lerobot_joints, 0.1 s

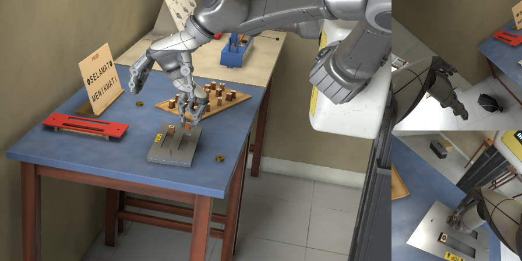R joints 72 42 -72 113 109 -92 -97, 478 -89 62, 13 0 -99, -99 -4 -13, 4, tips 16 35 134, 18 63 135, 7 49 68, -11 46 60. L joints 34 133 -27 144 93 -40 53, 445 400 332, 0 0 -100, -100 0 0, 104, tips 9 10 133, 25 -112 135, 6 -113 135, -11 -113 131. Torso joints 681. Base. Camera 152 1683 815, 15 -90 -40, -97 -21 9
{"right_j1.pos": 72.0, "right_j2.pos": 41.8, "right_j3.pos": -71.7, "right_j4.pos": 113.4, "right_j5.pos": 109.2, "right_j6.pos": -92.5, "right_j7.pos": -97.1, "right_grip.pos": 4, "right_thumb_x.pos": 16.1, "right_thumb_y.pos": 35.4, "right_thumb_z.pos": 134.0, "right_index_x.pos": 18.3, "right_index_y.pos": 63.0, "right_index_z.pos": 135.4, "right_middle_x.pos": 6.9, "right_middle_y.pos": 48.9, "right_middle_z.pos": 68.0, "right_ring_x.pos": -10.8, "right_ring_y.pos": 46.2, "right_ring_z.pos": 60.1, "left_j1.pos": 33.8, "left_j2.pos": 133.5, "left_j3.pos": -27.3, "left_j4.pos": 143.9, "left_j5.pos": 93.4, "left_j6.pos": -40.2, "left_j7.pos": 53.3, "left_grip.pos": 100, "left_thumb_x.pos": 8.8, "left_thumb_y.pos": 10.0, "left_thumb_z.pos": 133.1, "left_index_x.pos": 24.9, "left_index_y.pos": -112.5, "left_index_z.pos": 134.8, "left_middle_x.pos": 6.5, "left_middle_y.pos": -112.6, "left_middle_z.pos": 135.3, "left_ring_x.pos": -11.3, "left_ring_y.pos": -113.2, "left_ring_z.pos": 131.3, "t1.pos": 680.8, "forward.pos": 0.0, "left.pos": 0.0, "turn_left.pos": 0.0}

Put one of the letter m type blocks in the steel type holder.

{"right_j1.pos": 71.0, "right_j2.pos": 41.8, "right_j3.pos": -72.2, "right_j4.pos": 113.6, "right_j5.pos": 108.0, "right_j6.pos": -91.8, "right_j7.pos": -97.5, "right_grip.pos": 0, "right_thumb_x.pos": 18.0, "right_thumb_y.pos": 53.7, "right_thumb_z.pos": 128.5, "right_index_x.pos": 20.1, "right_index_y.pos": 45.0, "right_index_z.pos": 128.9, "right_middle_x.pos": 6.9, "right_middle_y.pos": 49.0, "right_middle_z.pos": 68.0, "right_ring_x.pos": -10.8, "right_ring_y.pos": 46.3, "right_ring_z.pos": 60.0, "left_j1.pos": 33.8, "left_j2.pos": 133.5, "left_j3.pos": -27.3, "left_j4.pos": 144.0, "left_j5.pos": 93.4, "left_j6.pos": -40.2, "left_j7.pos": 53.3, "left_grip.pos": 100, "left_thumb_x.pos": 8.8, "left_thumb_y.pos": 10.0, "left_thumb_z.pos": 133.1, "left_index_x.pos": 24.9, "left_index_y.pos": -112.5, "left_index_z.pos": 134.8, "left_middle_x.pos": 6.5, "left_middle_y.pos": -112.6, "left_middle_z.pos": 135.3, "left_ring_x.pos": -11.3, "left_ring_y.pos": -113.2, "left_ring_z.pos": 131.3, "t1.pos": 680.8, "forward.pos": 0.0, "left.pos": 0.0, "turn_left.pos": 0.0}
